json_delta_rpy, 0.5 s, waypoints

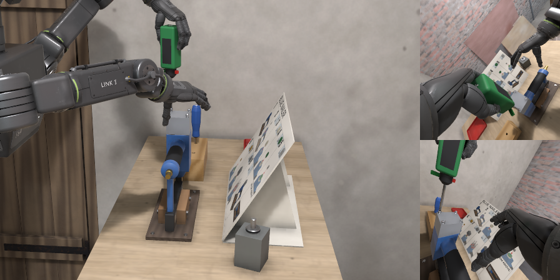R 522 -50 1094, 7 47 -88, 77 54 35, 81, tips 13 -10 103, 18 89 104, 3 90 105, -11 90 102, -24 88 86. L 469 111 1224, -1 -4 -100, -94 34 -1, 36, tips 11 -18 104, 18 -65 105, 4 -66 105, -11 -56 101, -23 -60 92. Base. Camera 661 -1251 1463, -6 94 -34, 100 7 2

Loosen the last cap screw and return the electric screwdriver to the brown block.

{"right": {"position": {"x": 1.0, "y": -0.2, "z": -0.5}, "rotation": {"roll": -0.3, "pitch": 0.3, "yaw": -0.6}, "thumb": {"thumb_x": 0.0, "thumb_y": 0.1, "thumb_z": 0.0}}, "left": {"position": {"x": 0.9, "y": 0.1, "z": -7.5}, "rotation": {"roll": -0.1, "pitch": 1.3, "yaw": 0.0}, "grip": 0.27, "thumb": {"thumb_x": 5.3, "thumb_y": -36.9, "thumb_z": -15.8}, "index": {"index_x": -0.2, "index_y": 24.0, "index_z": -6.0}, "middle": {"middle_x": 0.0, "middle_y": 15.1, "middle_z": -4.0}, "ring": {"ring_x": 0.2, "ring_y": 1.0, "ring_z": -0.3}, "little": {"little_x": 0.1, "little_y": 0.1, "little_z": 0.0}}, "base": {"forward": -0.1, "left": 0.6, "turn_left": 0.0}}
